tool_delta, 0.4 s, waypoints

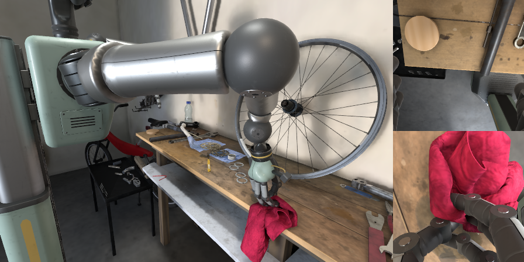R 230 376 547, 25 97 1, -86 23 -47, 0, tips 0 -6 143, 23 -4 143, 0 12 149, -23 -16 138. L -267 190 1275, 0 100 0, 59 0 -80, 126, tips 0 76 145, 23 -74 147, 0 -74 147, -23 -74 147. Camera 404, 0 27 96, 100 -1 0

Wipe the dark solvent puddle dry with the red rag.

R452494500500500500499t500526482i500492496m500473488r500500500 L501500500500500500500
